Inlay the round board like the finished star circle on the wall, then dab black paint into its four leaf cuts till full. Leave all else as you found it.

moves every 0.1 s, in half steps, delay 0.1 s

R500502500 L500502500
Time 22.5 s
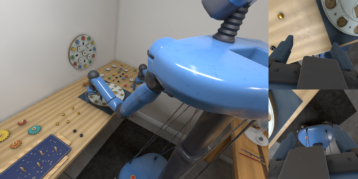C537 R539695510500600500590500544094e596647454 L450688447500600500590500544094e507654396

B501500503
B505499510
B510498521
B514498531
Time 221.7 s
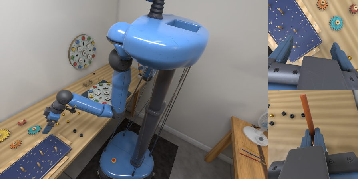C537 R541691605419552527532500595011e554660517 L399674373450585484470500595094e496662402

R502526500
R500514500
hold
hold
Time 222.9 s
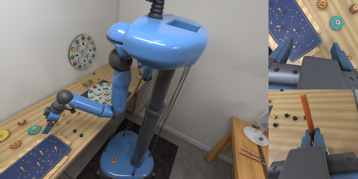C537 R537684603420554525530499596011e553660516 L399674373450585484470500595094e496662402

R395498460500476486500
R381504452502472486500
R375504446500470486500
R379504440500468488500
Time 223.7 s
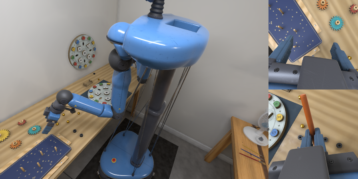C537 R489684580428569492486497599011e543662508 L399674373450585484470500595094e496662402

R427502413496466496500
R440502407494464498500
R454502401494464500500
R466502393494466502500
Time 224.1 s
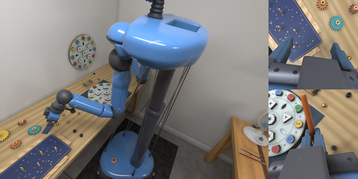C537 R474684561435571472461501592011e541662505 L399674373450585484470500595094e496662402

R478500388494466504500
R490500382494466506500
R500500376492466506500
R512500370490466508500
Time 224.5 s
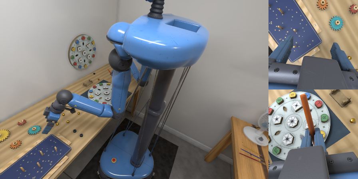C537 R470684535443568454439503579011e544662498 L399674373450585484470500595094e496662402

R520498366490466510500
R528498364488466512500
R532500365488468512500
R532504377488474512500
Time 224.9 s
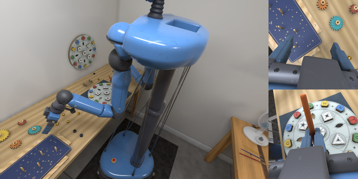C537 R474683506453560436421503561011e553661486 L399674373450585484470500595094e496662402

R530512396490478512500
R521524428492484510500
R513532456494492506500
R506532480
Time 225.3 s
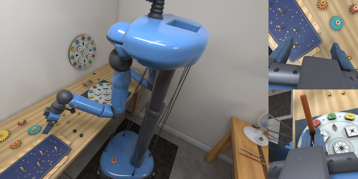C537 R480686486458553426413500549011e565658479 L399674373450585484470500595094e496662402

R502526494500498500500
R500514500
R500506500500500500500
hold
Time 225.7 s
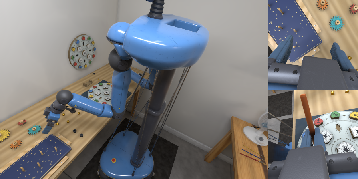C537 R480690484459552425412500548011e567658478 L399674373450585484470500595094e496662402

hold
R500512500
R500524500
R500526500
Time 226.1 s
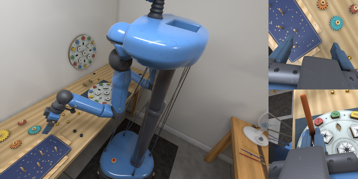C537 R480691484459552425412500548011e567658478 L399674373450585484470500595094e496662402

R500520500
R500512500
hold
hold
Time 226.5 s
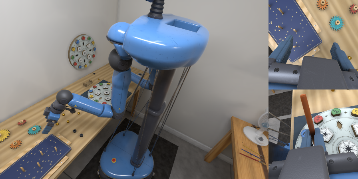C537 R480695484459552425412500548011e567658478 L399674373450585484470500595094e496662402

hold
hold
hold
hold
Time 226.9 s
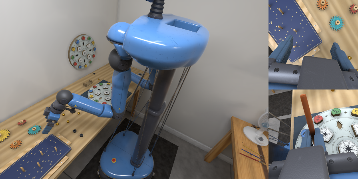C537 R480695484459552425412500548011e567658478 L399674373450585484470500595094e496662402

hold
hold
R500500502
R500490502
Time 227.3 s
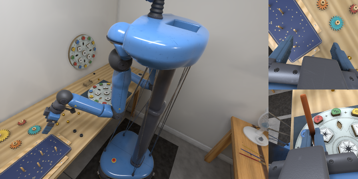C537 R480695484459552425412500548011e567658478 L399674373450585484470500595094e496662402

R498478504
R496466514502504498500
R491458532502506496500
R483462562504512494500
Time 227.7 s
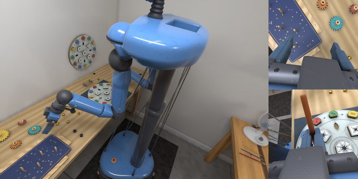C537 R480689487458553427413500550011e566658478 L399674373450585484470500595094e496662402

R474470590508518492500
R470486614510524488500
R468500629510528488500
R470506634508530488500
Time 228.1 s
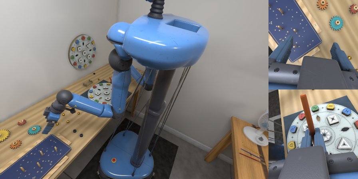C537 R474683508452561437422503562011e555661484 L399674373450585484470500595094e496662402

R478506632508532490500
R486506630510532492500
R494506624510534492500
R504504618508534494500
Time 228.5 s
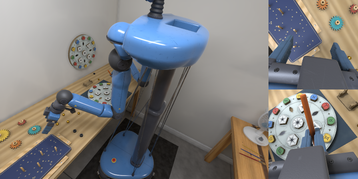C537 R470684533444567451436504577011e544662496 L399674373450585484470500595094e496662402

R516504614508534496500
R528504608506534498500
R538504601506534500500
R550504595506536502500
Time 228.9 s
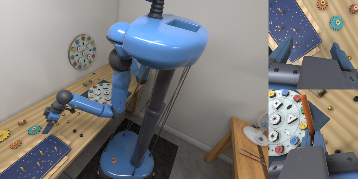C537 R475684561435571472461501592011e541662505 L399674373450585484470500595094e496662402

R563504587504536504500
R575504581502534506500
R587502575502532508500
R599502572502534508500
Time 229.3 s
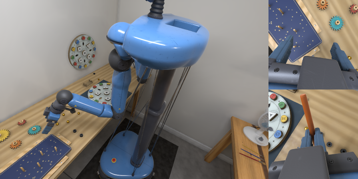C537 R490684580428568491486498599011e542662508 L399674373450585484470500595094e496662402

R607504566502534510500
R615504560502532512500
R621504556500530514500
R621504552500530514500
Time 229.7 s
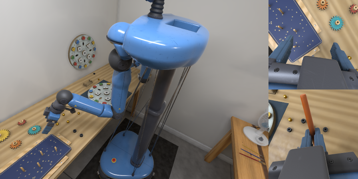C537 R514684594422562511511497599011e546661510 L399674373450585484470500595094e496662402

R617506546500528514500
R597508536500522512500
R572508525500514510500
R542508515500508506500
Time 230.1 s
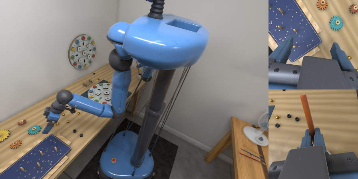C537 R537684603419554525529500596011e552660515 L399674373450585484470500595094e496662402

R518506508500504502500
R506504502
R502502500500502500500
hold
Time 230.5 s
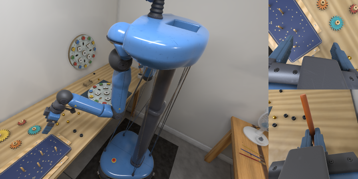C537 R542685605419552527532500595011e555659517 L399674373450585484470500595094e496662402

hold
R498516500
R498530500
R500540500
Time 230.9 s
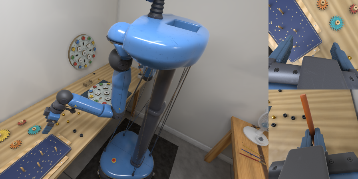C537 R541687605419552527532500595011e554660517 L399674373450585484470500595094e496662402

R500544500
R500536500
R500526498
hold
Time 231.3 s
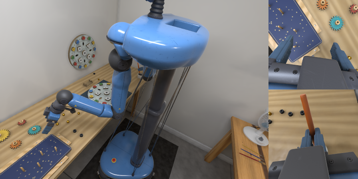C537 R541694605419552527532500595011e554660517 L399674373450585484470500595094e496662402

R500506500
hold
R500500500
R500490500
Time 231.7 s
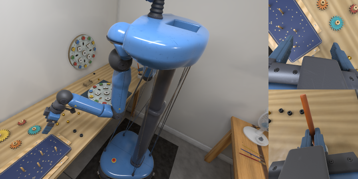C537 R541696605419552528532500595011e554660517 L399674373450585484470500595094e496662402

R500478500
R500464498
R496454494500498500500
R482458482500494496500
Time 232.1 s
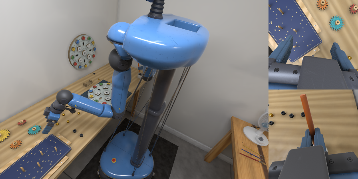C537 R541689605419552527532500595011e554660516 L399674373450585484470500595094e496662402

R467468467502488492500
R445484445502480486500
R427498425502474482500
R414504411502468482500
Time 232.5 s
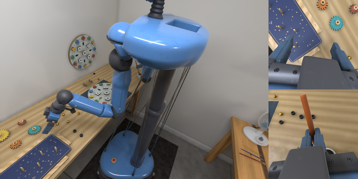C537 R532683595422559519521497598011e551661512 L399674373450585484470500595094e496662402

R408506402500464482500
R408506396500462482500
R410506396498460486500
R412504396498460488500
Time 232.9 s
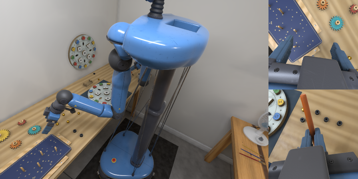C537 R512684574429570499494495600011e545662498 L399674373450585484470500595094e496662402

R414504395496460490500
R418504391496460492500
R420502391494458496500
R422502389494458498500
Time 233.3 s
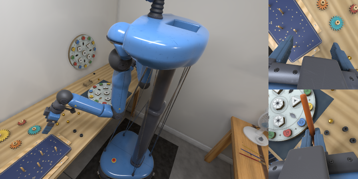C537 R493685550438575477464498593011e546662489 L399674373450585484470500595094e496662402

R426502389492458500500
R430500387490458502500
R432500385490460504500
R434500385488460506500
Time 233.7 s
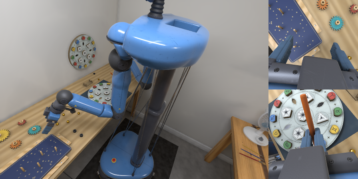C537 R477684525449574455437503577011e550662487 L399674373450585484470500595094e496662402

R436500383486460510500
R438502383484462512500
R440508383484464512500
R442514385484466514500
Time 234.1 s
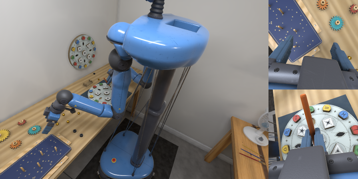C537 R465684503460567438419505558011e550662492 L399674373450585484470500595094e496662402

R446518393484468516500
R457520413486476514500
R469520437488484510500
R481518464492490506500
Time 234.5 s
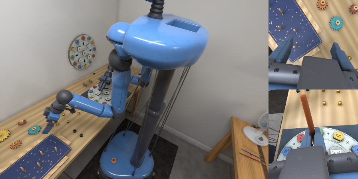C537 R454688480470556423407501537011e545662496 L399674373450585484470500595094e496662402

R488514484
R496508494
R500504498500500502500
hold
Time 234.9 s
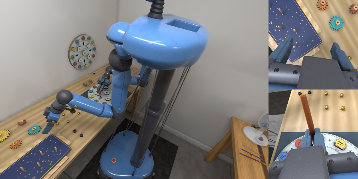C537 R451690474472552419405500532011e543662497 L399674373450585484470500595094e496662402

hold
R498514502
R498524502
R500524500
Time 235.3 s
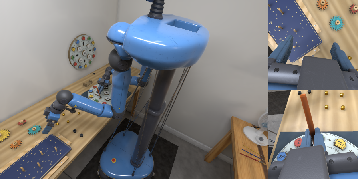C537 R451692475472552419405499532011e543662496 L399674373450585484470500595094e496662402

R500520500500500498500
R500514500
hold
hold
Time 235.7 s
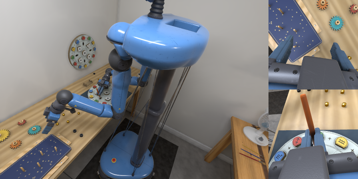C537 R451695475473552419405500532011e543662497 L399674373450585484470500595094e496662402

hold
hold
hold
hold
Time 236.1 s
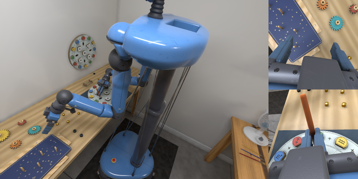C537 R451695475473552419405500532011e543662497 L399674373450585484470500595094e496662402

hold
hold
R500500500
R500492500
